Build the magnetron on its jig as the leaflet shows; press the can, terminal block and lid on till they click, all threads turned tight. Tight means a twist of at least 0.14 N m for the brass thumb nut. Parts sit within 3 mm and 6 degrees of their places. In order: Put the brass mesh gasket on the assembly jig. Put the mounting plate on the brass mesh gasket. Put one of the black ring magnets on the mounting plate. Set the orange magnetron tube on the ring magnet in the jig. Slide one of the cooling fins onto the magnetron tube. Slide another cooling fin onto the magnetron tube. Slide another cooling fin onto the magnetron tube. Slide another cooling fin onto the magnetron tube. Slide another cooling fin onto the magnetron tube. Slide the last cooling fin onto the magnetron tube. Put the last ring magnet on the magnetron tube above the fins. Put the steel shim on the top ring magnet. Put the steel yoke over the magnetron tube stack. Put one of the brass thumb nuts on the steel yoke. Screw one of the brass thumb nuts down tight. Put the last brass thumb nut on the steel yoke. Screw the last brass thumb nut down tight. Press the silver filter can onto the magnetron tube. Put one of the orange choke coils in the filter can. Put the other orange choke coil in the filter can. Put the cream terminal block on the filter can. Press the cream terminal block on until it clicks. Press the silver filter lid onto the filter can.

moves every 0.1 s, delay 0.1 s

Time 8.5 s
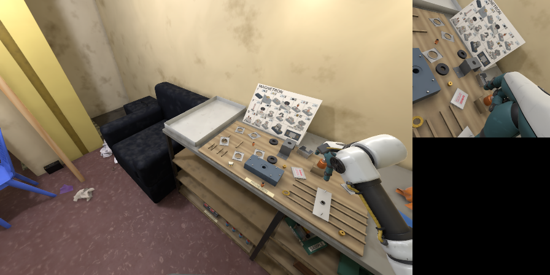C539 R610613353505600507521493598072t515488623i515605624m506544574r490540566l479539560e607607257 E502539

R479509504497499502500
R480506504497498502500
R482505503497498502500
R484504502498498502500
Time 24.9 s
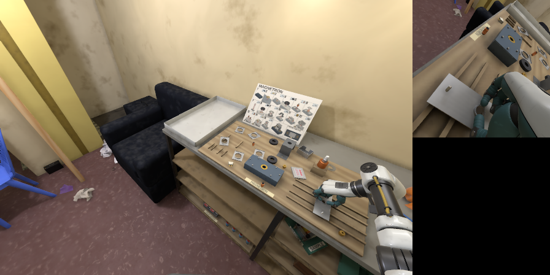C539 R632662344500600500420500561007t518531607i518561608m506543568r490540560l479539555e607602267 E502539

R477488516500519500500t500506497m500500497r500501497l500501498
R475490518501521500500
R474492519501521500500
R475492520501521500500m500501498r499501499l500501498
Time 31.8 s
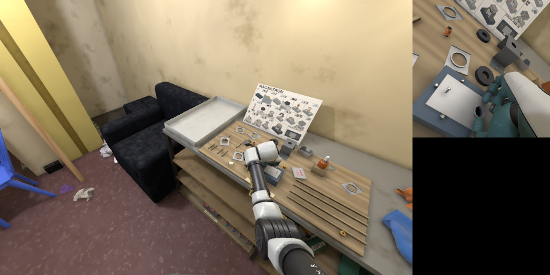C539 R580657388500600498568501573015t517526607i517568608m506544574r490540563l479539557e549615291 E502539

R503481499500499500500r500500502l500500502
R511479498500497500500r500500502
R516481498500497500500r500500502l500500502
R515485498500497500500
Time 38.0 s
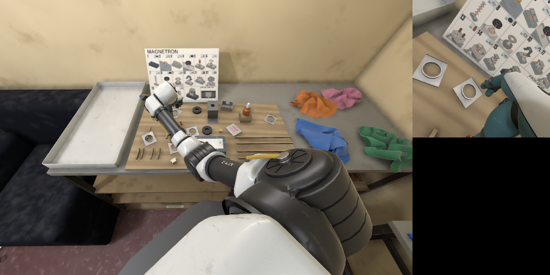C553 R461645406501600499496501600096t515489624i523604625m506603626r490540566l479539559e501611314 E459553

hold
R501498499t500505501i500497500m500496500
R509500505500498500500t500511501i500490500m500488500
R519503514500495500500t500515501m500488500
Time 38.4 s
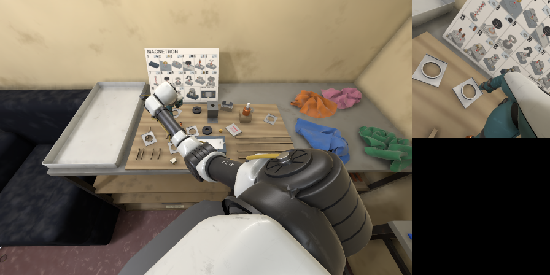C553 R462645407501600499495501600091t515493624i523598627m506601625r490540566l479539559e502611314 E459553

R532506523501492500500t500513500m500488500
R540508530501489500500t500505500i500495499m500495500
R544509532501489501500t500504500i500497500m500495500
R543508532501489501500i500501500m500499500
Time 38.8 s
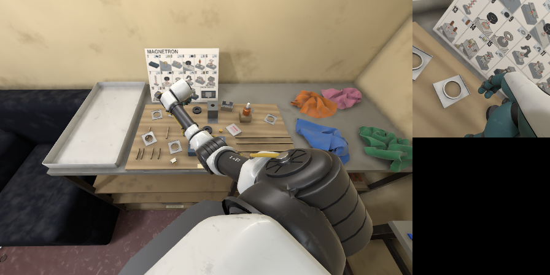C553 R476649418501600499482501598070t515504624i523589626m506590625r490540566l479539559e513610322 E459553

R538507528501490501500t500507500i500501500m500498500r500500499
R531506523501492500500t500501500i500498500m500498500r499500500
R520508514500495500500t500503500i500498500r500500499
R511510506500497500500t500497500i500497500r500500501
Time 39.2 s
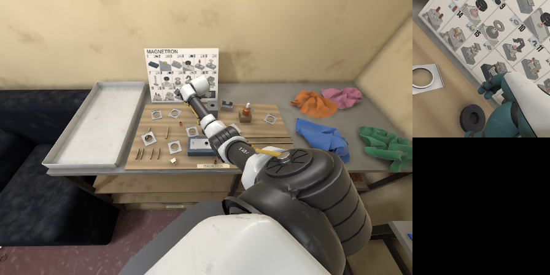C553 R488653428500600500471500596065t515508624i523589626m506588625r490540566l479539559e520605328 E459553

R504507501
hold
Rt500499500
R500498498
hold
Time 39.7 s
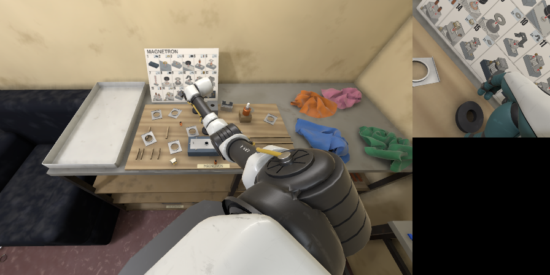C553 R490655429500600500470500595066t515506624i523587626m506588625r490540566l479539559e521605329 E459553

R500502498
R500509499
R500513499
R500512498
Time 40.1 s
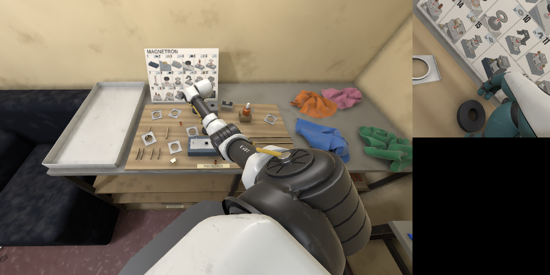C553 R490659429500600500470500595066t515506624i523587626m506588625r490540566l479539559e520604329 E459553

R500508498501500500500
hold
hold
hold
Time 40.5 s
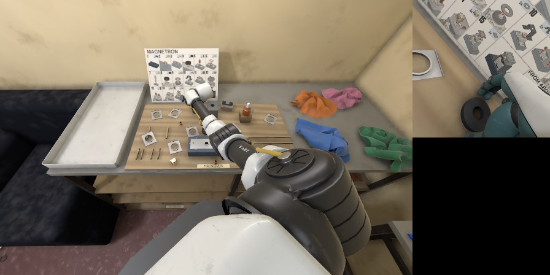C553 R490661429500600500470500595066t515506624i523587626m506587625r490540566l479539559e520605329 E459553

Rt500505500i500496500m500495500
hold
Ri500496500m500495500
Rt500504500i500496500m500495500
Rt500504500i500495500m500495500
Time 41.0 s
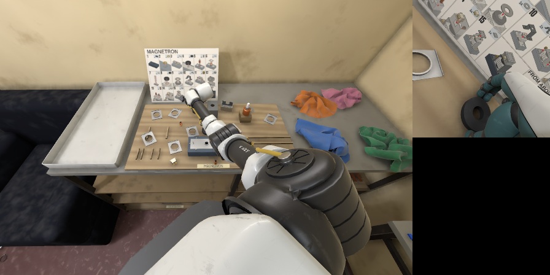C553 R490661429500600500470500595057t515511624i523582626m506582625r490540566l479539559e520605329 E459553

Rt500504500m500495500
Rt500504500i500495500m500495500
Rt500504500i500495500m500495500
Rt500499500i500498500m500500499
Rt500506499i500498499m500498499r500500499
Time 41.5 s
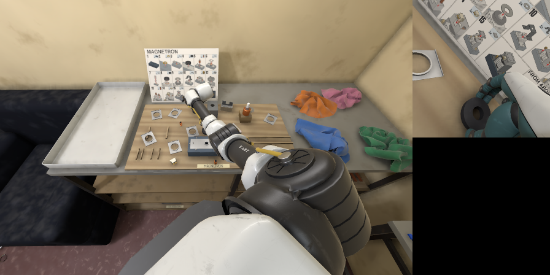C553 R490661429500600500470500595051t515512625i524577626m506577625r490540566l479539559e520604329 E459553

Rt501514498i500495499m500495498r500500497l501500498
Rt501520498i499493499m500492499
R500497499t501518498i499492499r500500497l501500497
R500495499t501518498i499490499m500491499r500500497l501500497
R500491499t501518497m500490498r500500497
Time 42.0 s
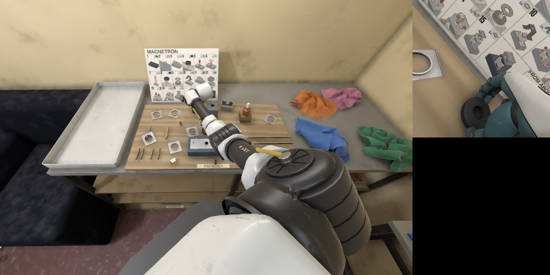C553 R490661429500600500470500595047t515515625i524577625m506577625r490540563l479539556e520604329 E459553

R500485498r500500497l500500498
R501482492r500500497l500500498
R504481479500498500500
R508483464500497500500r500501497l500501498
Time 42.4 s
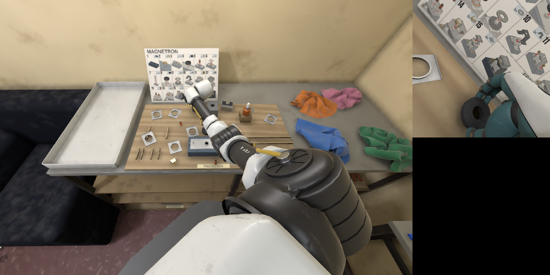C553 R490656426500600500470500595047t515515625i524577626m506576625r490540559l479539554e524608326 E459553

R511486452500496500500
R511489446500495500500
R512490444500495500500r499501499l500501499
R511490444499495500500
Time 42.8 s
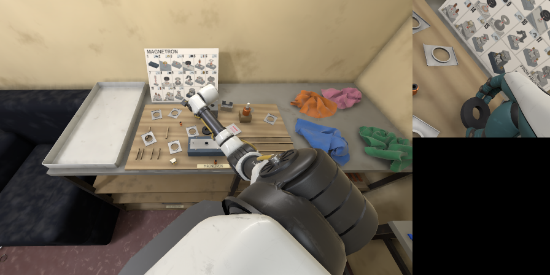C553 R495651406500600501464499593047t515515625i524577626m506576625r490541557l479540552e540619313 E459553

R511490445499495500500
R511490446499495500500r500501499l500501499
R511490445499495500500
R511490446499495500500
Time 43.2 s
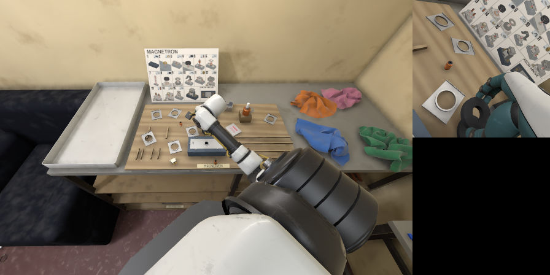C553 R499648385500600501458499591047t515515625i524577626m506576625r490542556l478542551e556622301 E459553

R511491449499495500500
R509492455499496500500
R507494461499497500500
R505498470499497500500
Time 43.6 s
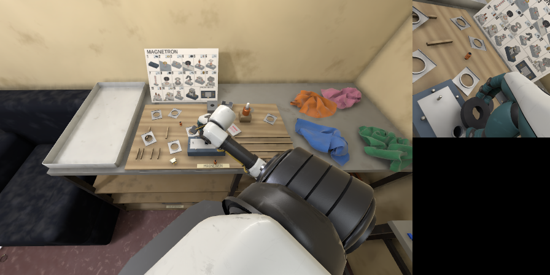C553 R503645367500600501453499588047t515515625i524577626m506576625r490542556l478542551e570620292 E459553

R503504482500498500500
R501507492
R499505497
hold
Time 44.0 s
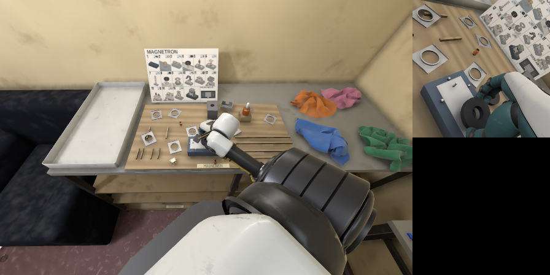C553 R504647362500600501451499587047t515515625i524577626m506576625r490542556l478542551e573620288 E459553

hold
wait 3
R498499501
hold
hold
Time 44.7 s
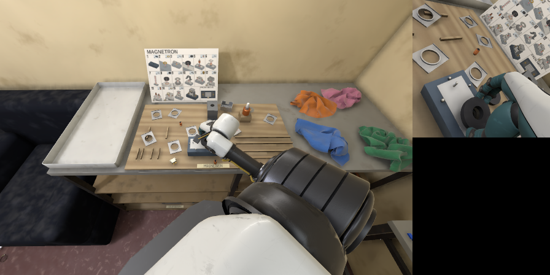C553 R504648363500600501451499587047t515515625i524577626m506576625r490542556l478542551e572620288 E459553

hold
R498499499
R498499499500500499500
R498499499
R498500499501500499500
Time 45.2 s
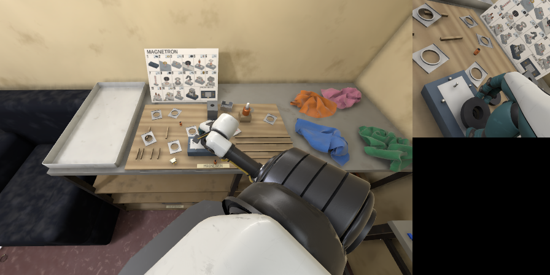C553 R504648363501600501451500587047t515515625i524577626m506576625r490542556l478542551e571621287 E459553

R498502499
R498505499
R499506499
R499506499
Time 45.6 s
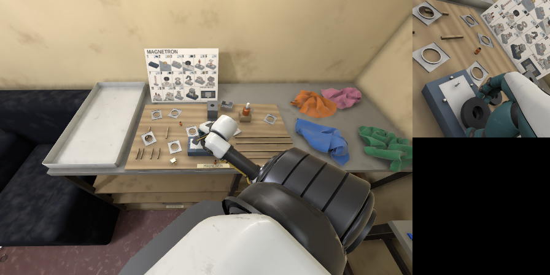C553 R503650362501600501451499587047t515515625i524577626m506576625r490542556l478542551e569622285 E459553

hold
R499503500
hold
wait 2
R500495499
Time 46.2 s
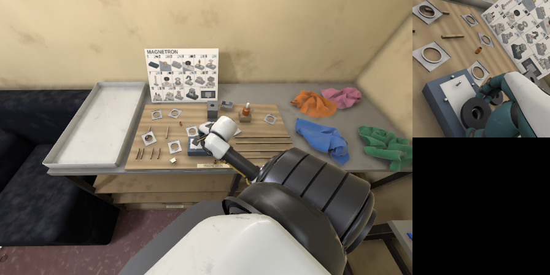C553 R503650363501600502451499587047t515514624i524577626m506576625r490542556l478542551e569623285 E459553

R499490499
R499490500
hold
hold
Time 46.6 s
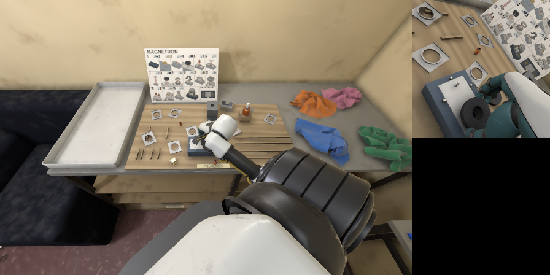C553 R504648362501600501451499587047t515514624i524577626m506576625r490542556l478542551e570622287 E459553

hold
R499498500499500502500
R500498500497500505500
R501498501496500506500
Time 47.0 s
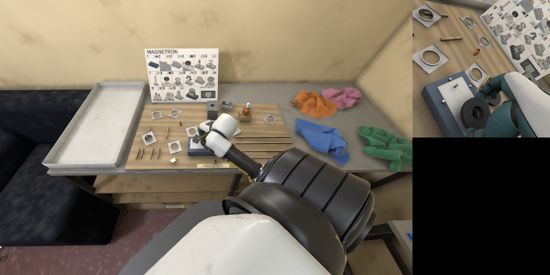C553 R504648363498600500451499587047t515514624i524577626m506576625r490542556l478542551e574619289 E459553

R501498501496500507500
R500498500497500506500
R499498499498500504500
R498498499499500502500
